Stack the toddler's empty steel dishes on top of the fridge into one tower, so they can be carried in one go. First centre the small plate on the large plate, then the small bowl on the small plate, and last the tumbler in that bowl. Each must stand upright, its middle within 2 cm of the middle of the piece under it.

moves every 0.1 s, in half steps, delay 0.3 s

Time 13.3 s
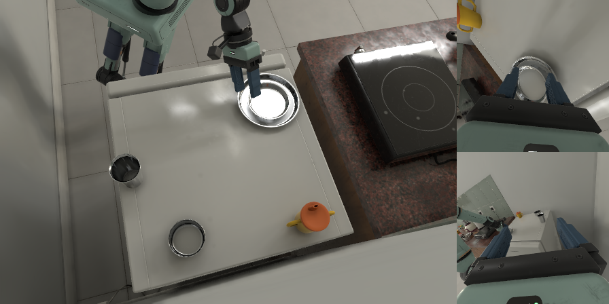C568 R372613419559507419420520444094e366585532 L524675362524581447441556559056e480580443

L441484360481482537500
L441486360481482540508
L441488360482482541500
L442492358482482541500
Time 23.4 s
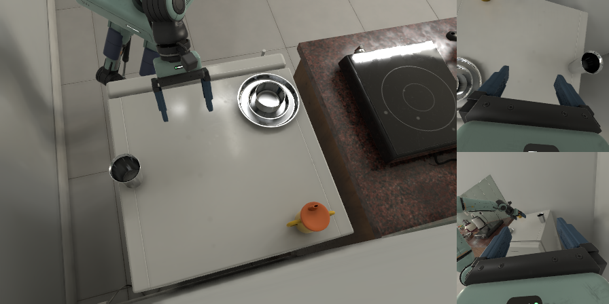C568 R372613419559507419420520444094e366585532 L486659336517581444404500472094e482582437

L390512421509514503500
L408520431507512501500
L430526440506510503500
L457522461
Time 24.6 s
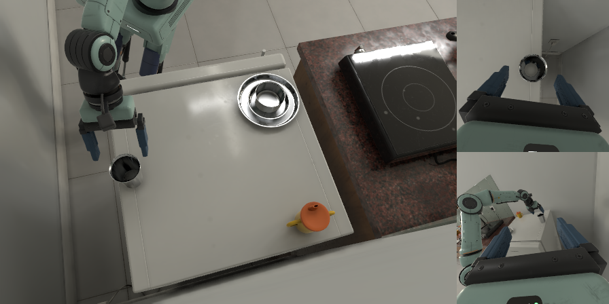C568 R372613419559507419420520444094e366585532 L453662312506588452401500487094e468593410

L504558470
L504552473
L502544480
L503530486
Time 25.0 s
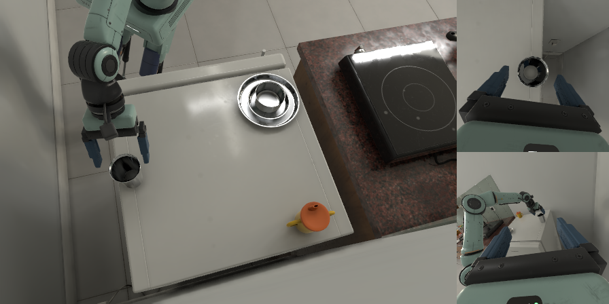C568 R372613419559507419420520444094e366585532 L453668309506588452401500487094e467595407

L500518492
L500508494
hold
hold
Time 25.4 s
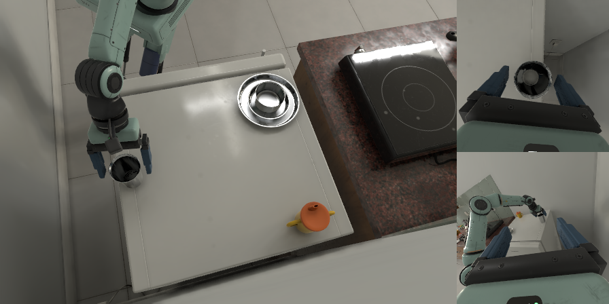C568 R372613419559507419420520444094e366585532 L454675306506588452401500487094e465598403

hold
L500500500500500500460
L500500500500500500460
L500500500500500500460
L500500500500500500490
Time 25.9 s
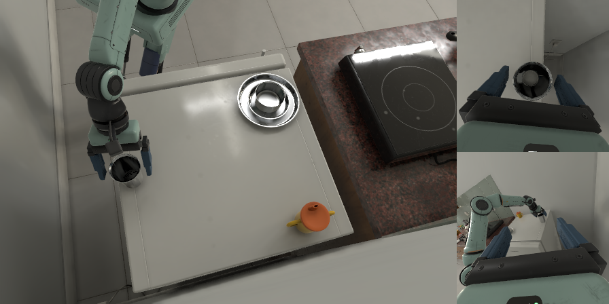C568 R372613419559507419420520444094e366585532 L453675305506587452401500487094e465599402

L500500500500500500490
L500500500500500500490
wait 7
L506474503500498500500
L516450510500496500500
L540430528500490500500
L570430548500484500500
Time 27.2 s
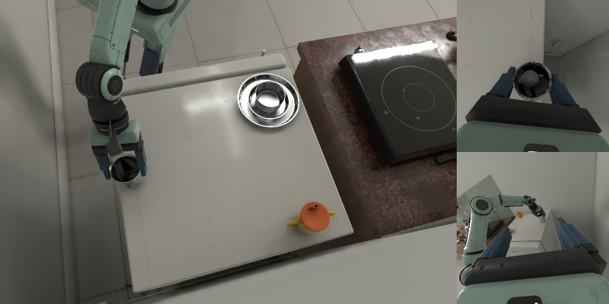C568 R372613419559507419420520444094e366585532 L453675305506588452401500487069e465599402

L596438565500478500500
L610448573500474500500
L617458577501470499500
L620466580501470499500
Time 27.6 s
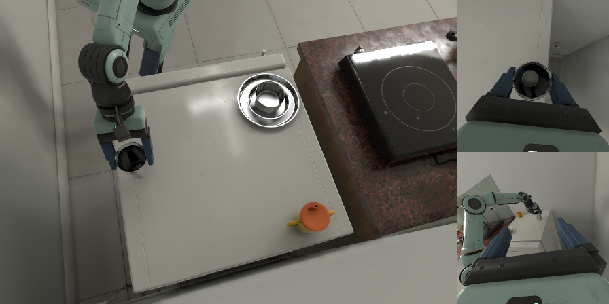C568 R372613419559507419420520444094e366585532 L460665310509587452402500481069e468595407

L620472583501468499500
L620476583500468500500
L622478584500468500500
L623482583500468500500
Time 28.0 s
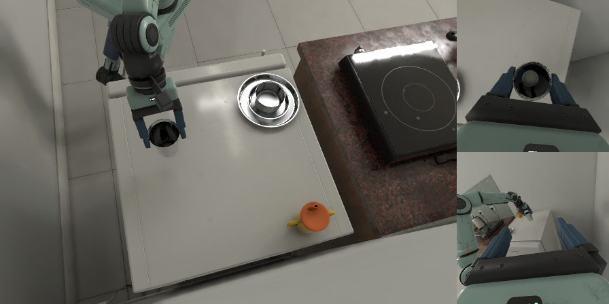C568 R372613419559507419420520444094e366585532 L479658322516587454406500466069e475588419

L623484583500466500500
L622488584501466499500
L622492584501468499500
L622494584500468500500
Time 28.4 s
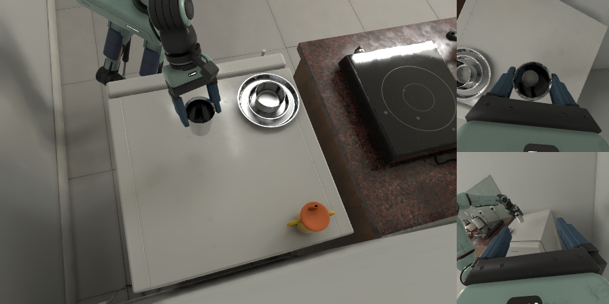C568 R372613419559507419420520444094e366585532 L499655335524587458413500450069e480584431

L622500584500470500500
L620504583500470500500
L616512581500472500500
L610520576500476500500
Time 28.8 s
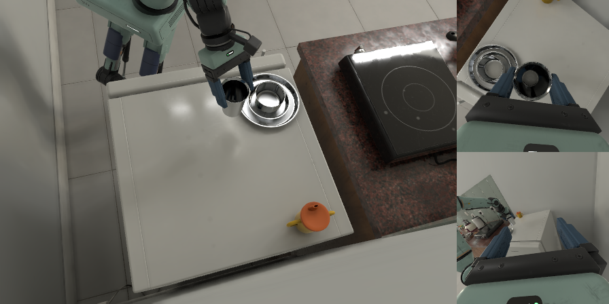C568 R372613419559507419420520444094e366585532 L518654349532587463424500435069e483582440

L592528563500480500500
L570532548501484499500
L543526530
hold
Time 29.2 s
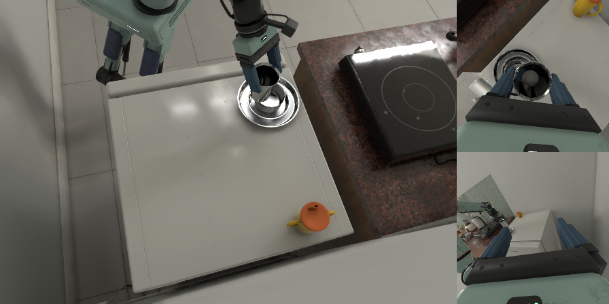C568 R372613419559507419420520444094e366585532 L537656361536587468434499425069e484581444

L507504507500498500500
hold
L500500500
hold
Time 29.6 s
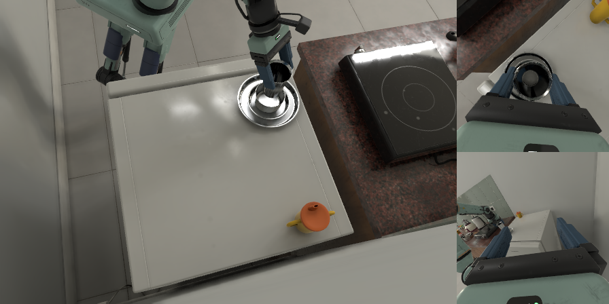C568 R372613419559507419420520444094e366585532 L544660366539587470439500421069e485581443

L500504500
L500520500
L500542500
L501558499
L501566499
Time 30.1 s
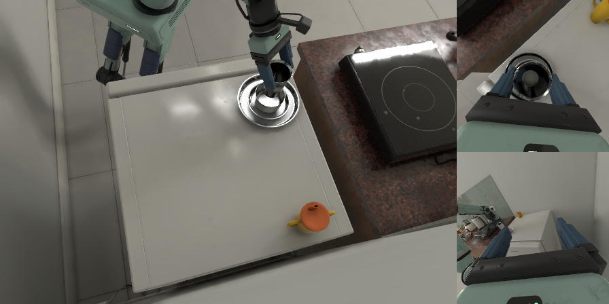C568 R372613419559507419420520444094e366585532 L544660366538587470439500421069e485581443

L500558500
L499548501
L499534501
L500522500
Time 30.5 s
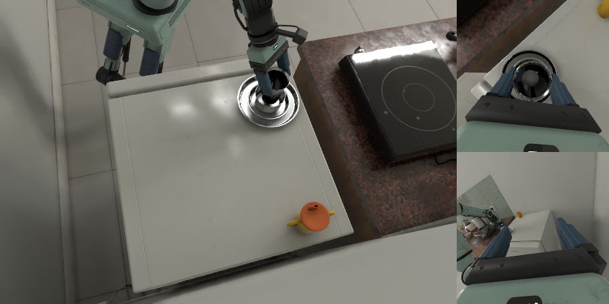C568 R372613419559507419420520444094e366585532 L544669366538587470439500421069e485582439

hold
L500504500500500500525
hold
hold
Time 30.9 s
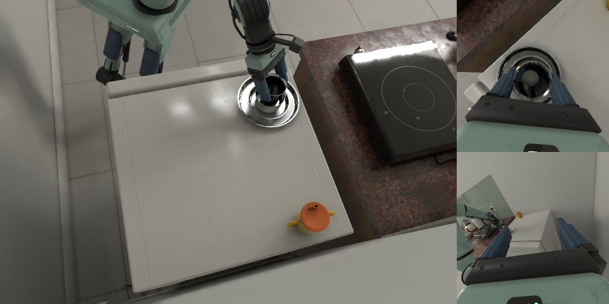C568 R372613419559507419420520444094e366585532 L544675366538587470439500421069e485583436

hold
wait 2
L497478503
L493452507
L482426516
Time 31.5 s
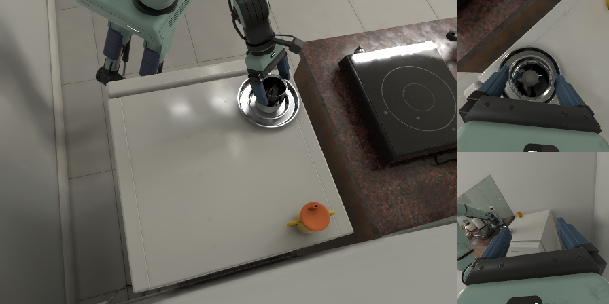C568 R372613419559507419420520444094e366585532 L544675366538587470439500421094e485583435

L469414523
L461412532
L455420535
L458434535
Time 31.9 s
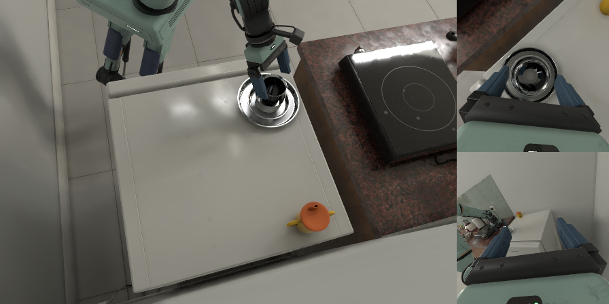C568 R372613419559507419420520444094e366585532 L542667368538587470439500421094e485582440

L464448529
L475468520
hold
hold
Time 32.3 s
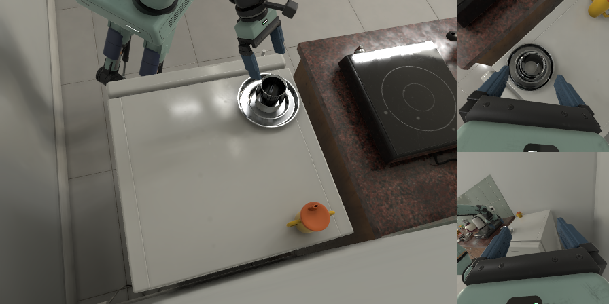C568 R372613419559507419420520444094e366585532 L535655373538587470439500421094e484580454

hold
hold
hold
hold
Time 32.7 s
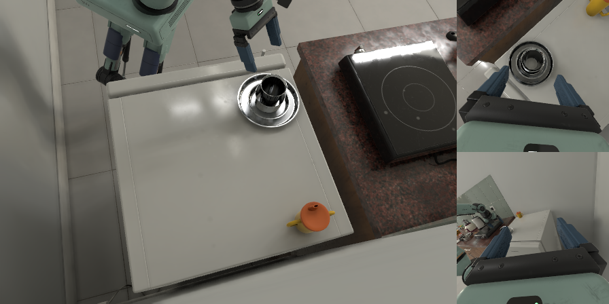C568 R372613419559507419420520444094e366585532 L533652375538587470439500421094e483580459

hold
hold
hold
hold
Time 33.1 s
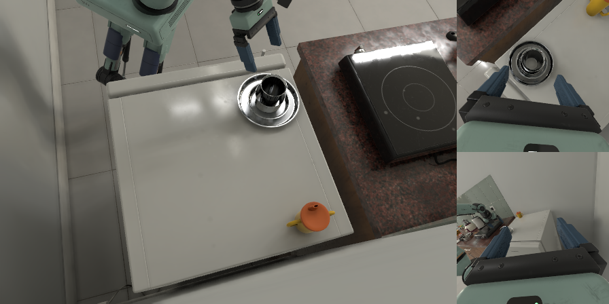C568 R372613419559507419420520444094e366585532 L533652375538587470439500421094e483580459

hold
hold
hold
hold
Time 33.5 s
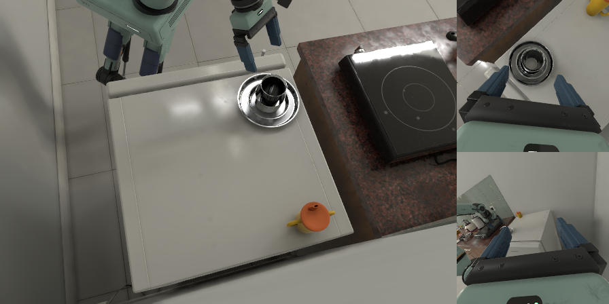C568 R372613419559507419420520444094e366585532 L533652375538587470439500421094e483580459

done
